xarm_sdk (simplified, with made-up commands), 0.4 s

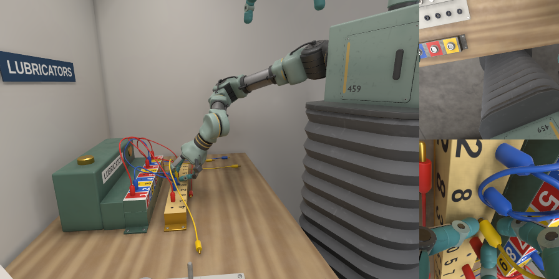R 477 -413 67, 46 -44 -77, 62 -47 63, 23, tips 0 -20 147, 16 8 146, -17 9 147. L 382 -23 518, 0 0 -100, 0 -100 0, 142, tips 0 82 147, 71 -41 147, -71 -41 147. Base. Camera 689 376 384, -39 -89 -23, -91 40 -3
right.set_servo_cartesian([477.0, -413.4, 67.3, 140.7, 3.1, 50.0])
right.set_gripper_position(137)
right.move_thumb(0.0, -20.4, 146.8)
right.move_index(16.4, 8.2, 146.4)
right.move_middle(-17.3, 9.4, 146.6)
left.set_servo_cartesian([381.9, -22.6, 518.4, -179.9, 0.2, 0.0])
left.set_gripper_position(850)
left.move_thumb(0.0, 82.0, 146.6)
left.move_index(71.1, -41.0, 146.5)
left.move_middle(-71.1, -41.0, 146.5)
base.move(0.0, 0.0, 0.0)

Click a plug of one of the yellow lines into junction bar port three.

right.set_servo_cartesian([478.9, -415.5, 73.3, 161.6, 2.2, 50.1])
right.set_gripper_position(177)
right.move_thumb(0.0, -19.9, 146.8)
right.move_index(22.7, 16.6, 149.3)
right.move_middle(-17.2, 10.3, 147.0)
left.set_servo_cartesian([382.0, -22.5, 518.6, -180.0, 0.2, 0.0])
